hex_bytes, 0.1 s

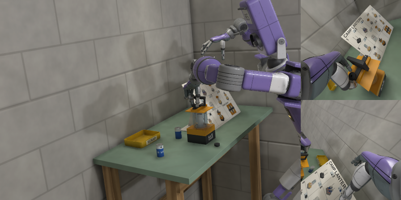R 323 252 1970, -34 94 1, -94 -34 2, 96, tips 15 -12 123, 21 106 124, 4 106 125, -13 107 122. L 169 441 1673, -1 100 0, 37 0 -93, 20, tips 15 -23 124, 15 -71 125, 7 -44 74, -10 -40 66. Base. Camera 643, -2 23 97, 99 11 0

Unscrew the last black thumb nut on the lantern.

8008008008008008000008008008008008008008008008008008008008008008007FE7F9892E327FF7BA80080183E800800800800800800800800800800
